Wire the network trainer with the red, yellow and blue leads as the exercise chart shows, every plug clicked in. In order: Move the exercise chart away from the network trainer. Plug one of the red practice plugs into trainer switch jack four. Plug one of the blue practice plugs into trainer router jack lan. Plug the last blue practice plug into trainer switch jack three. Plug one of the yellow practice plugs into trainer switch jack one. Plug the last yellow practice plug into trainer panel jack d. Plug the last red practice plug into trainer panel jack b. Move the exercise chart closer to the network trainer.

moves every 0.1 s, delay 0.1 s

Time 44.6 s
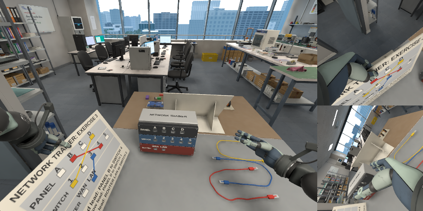C530 R571582336417484553543542580081t513490603i518589604m503590605r489590602e618607230 L417591337556575535583450476001t514470605i518457606m503456605r489457602e400524249

L492485492t500504499i500492499m500494500r500495500
L486472489t499508500i500487499m500491501r500490500
L486459489t499511500i500482497m500488500r500488500
L493454490501501500500t499511501i500479496m500488501
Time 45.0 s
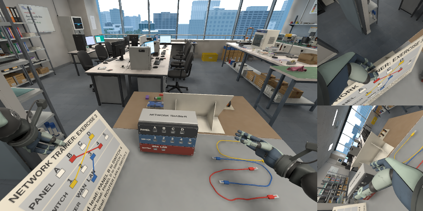C530 R571582336417484553543542580081t513490603i518589604m503590605r489590602e618607230 L414585335555575536583450476010t513473604i517451606m503451605r489452602e400523245

L513471493504506502500t500511501i500488500m500488500r500489500
L533493495507511504500i500495501m500491500r500490500
L544513496509515506500t500503500i500501502e492506497
L546521497510516506500m500498500e488511505
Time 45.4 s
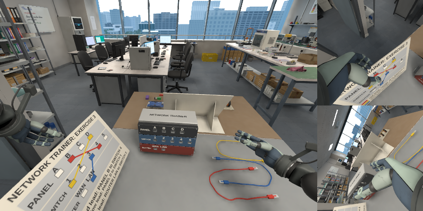C530 R571582336417484553542542580081t513490603i518589604m503590605r489590602e618607230 L418574332556575535582454467039t513486605i518433604m503436605r489438602e402519239

L544529501511516505500
L540532507511515504500
L535537513512513503500
L532541518513512502500
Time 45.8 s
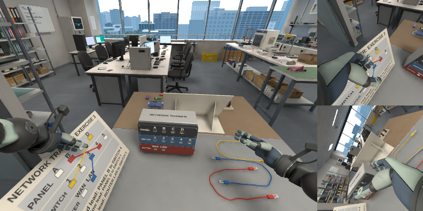C530 R571582336417484553543542580081t513490603i518589604m503590605r489590602e618607230 L437585333558574534575467443040t513486605i518434605m503434605r489434602e399523243

L531543521513512502500
L530541521513512502500
L532537519512514501500
L535533516511516500500
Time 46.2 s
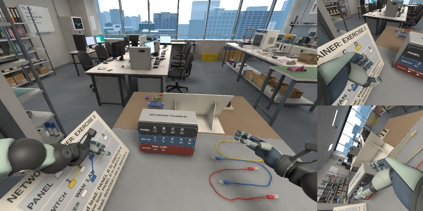C530 R571582336417484553543542580081t513490603i518589604m503590605r489590602e618607230 L450602342562570536564481426040t513486605i518434605m503434605r489434602e400530258

L538530515511517499500
L539528513511516499500
L534523511510514500500
L526517508507511500500
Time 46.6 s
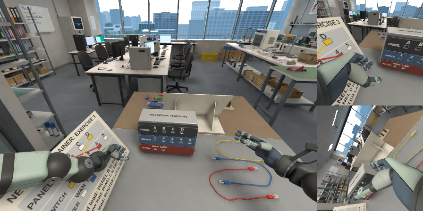C530 R571582336417484553543542580081t513490603i518589604m503590605r489590602e618607230 L467615348570564531546494411040t513486605i518434605m503434605r489434602e402542272

L514509504504506500500
hold
hold
hold
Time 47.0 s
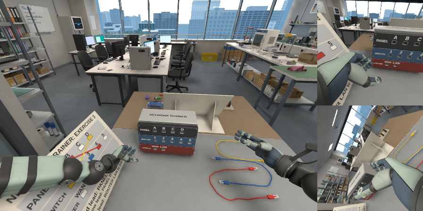C530 R571582336417484553543542580081t513490603i518589604m503590605r489590602e617607229 L474620350572563528537500407040t513486605i518434605m503434605r489434602e405548277

L499500499
hold
B500498499
B497492496
